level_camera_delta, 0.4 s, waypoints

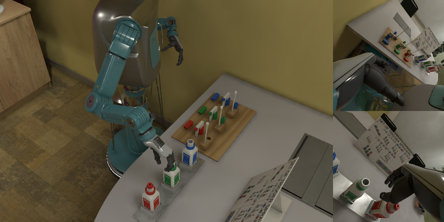R -20 1059 812, 0 100 -6, 79 -4 -61, 27, tips 15 26 124, 21 68 125, 4 68 125. L 17 1097 1598, -46 22 -86, -77 -58 27, 96, tips 15 12 123, 21 -106 124, 4 -106 125. Base. Camera 1281, -1 69 72, 100 1 0

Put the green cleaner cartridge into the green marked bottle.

R589499618500499501503t500498500i500502500m500502500 L500500500 B500500500
